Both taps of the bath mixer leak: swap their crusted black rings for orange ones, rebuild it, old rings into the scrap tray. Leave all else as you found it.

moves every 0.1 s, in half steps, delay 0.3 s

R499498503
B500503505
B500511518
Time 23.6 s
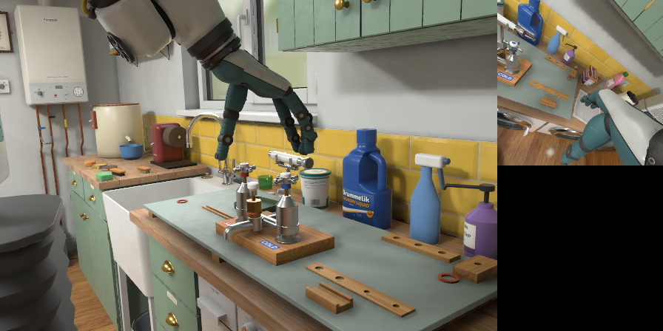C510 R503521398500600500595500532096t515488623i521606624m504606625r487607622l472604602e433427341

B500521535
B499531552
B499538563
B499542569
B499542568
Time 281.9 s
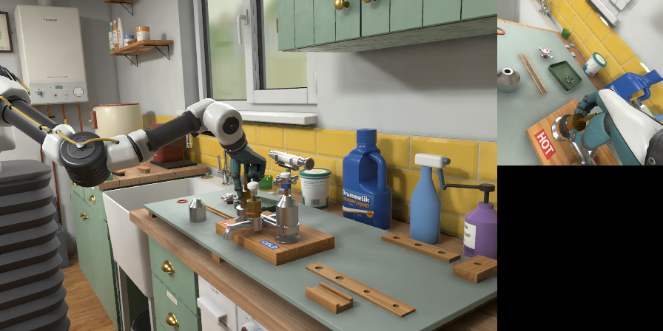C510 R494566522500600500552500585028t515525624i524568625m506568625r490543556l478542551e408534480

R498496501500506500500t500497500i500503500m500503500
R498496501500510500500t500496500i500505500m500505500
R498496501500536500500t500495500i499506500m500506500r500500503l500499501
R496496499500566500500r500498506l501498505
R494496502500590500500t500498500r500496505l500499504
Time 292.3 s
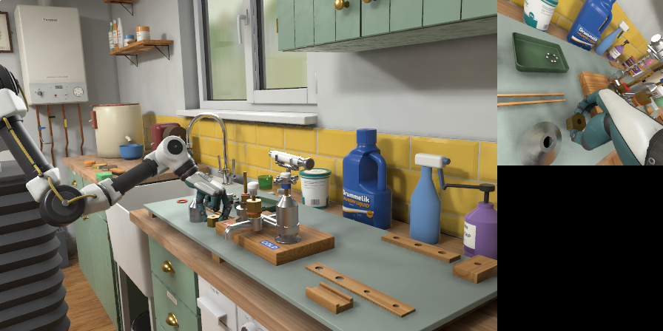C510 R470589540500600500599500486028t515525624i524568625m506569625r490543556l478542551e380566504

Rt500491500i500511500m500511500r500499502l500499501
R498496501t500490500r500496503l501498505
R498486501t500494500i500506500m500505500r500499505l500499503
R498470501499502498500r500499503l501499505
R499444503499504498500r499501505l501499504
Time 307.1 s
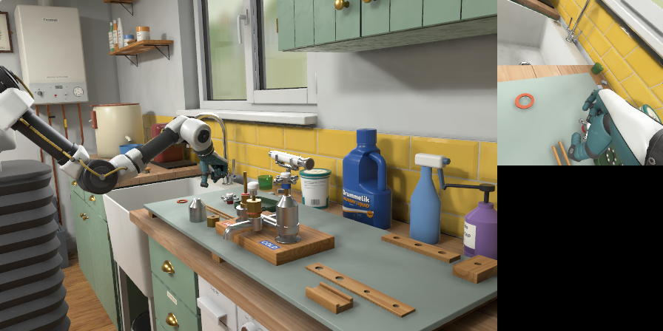C510 R463579597498600503536498593030t516516607i516578607m506544574r490540566l479539560e391555538

R437492527503458501500
R439492526501458502500
R441492526500460500500
R447492524500462500500
R454492519503470501500
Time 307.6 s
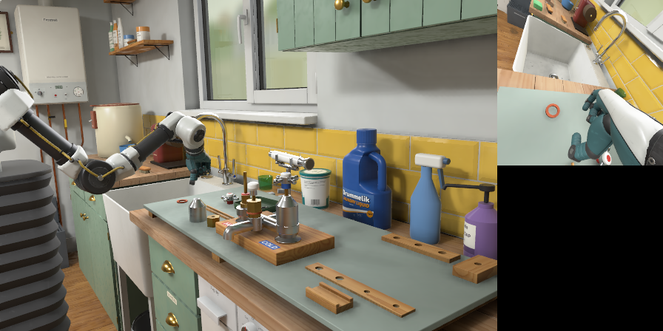C510 R448577604497600503501497600030t516516607i516578607m506544574r490540566l479539560e388555542

R468494512501480502500
R479496507501488502500
R490496503500494500500
R496496501
R498496501
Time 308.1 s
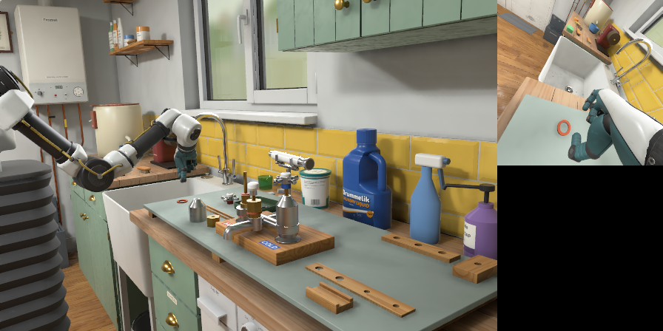C510 R437576609496600503473496596030t516516607i516578607m506544574r490540566l479539560e385554547

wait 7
R497498499
hold
hold
hold
R501504502
R503514503
R503536501
R500554500
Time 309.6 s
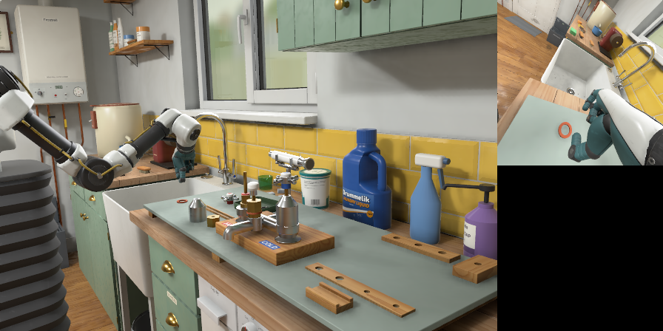C510 R436576609496600503471496596030t516516607i516578607m506544574r490540566l479539560e385554547

R496562499
R496560499
R496550501
R498540501
R498526501
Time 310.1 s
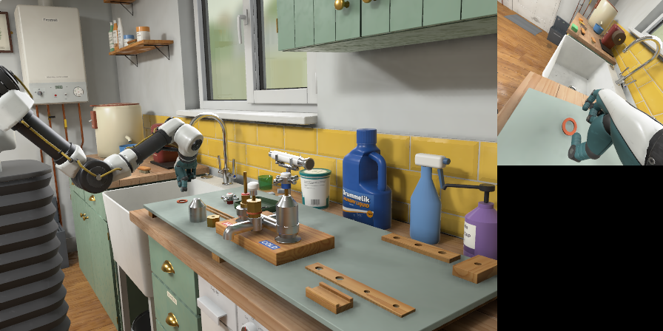C510 R437586610495600502471496596030t516516607i516578607m506544574r490540566l479539560e384555546

R496514499
R496504499
hold
hold
Rt501505500i500495501
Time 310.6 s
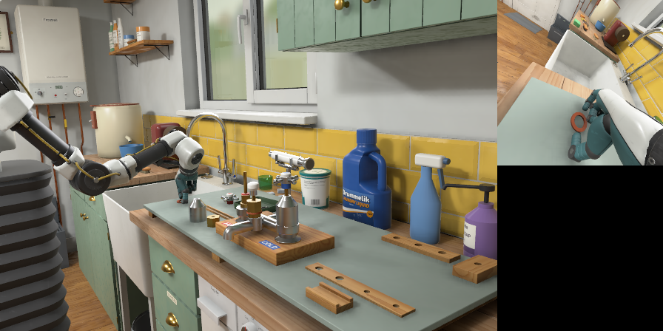C510 R437595610496600502471496596030t516516607i516578607m506544574r490540566l479539560e383556545

hold
R496500501i500495500
Rt501504500i501495500
Ri501495500
Ri501495500
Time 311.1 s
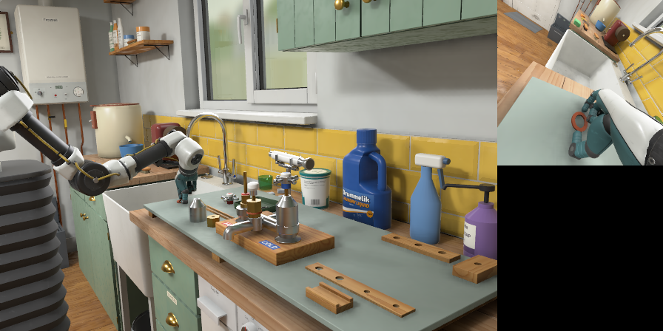C510 R437595610496600502471496596024t516520607i516574608m506544574r490540566l479539560e383556545

Ri500495500
Rt500498500i500499499
Rt500501499i500497498m500500498r500500498l500500498
Rt500502499m500500497r500500497
Rt500504499i500496499m500500497l501500497
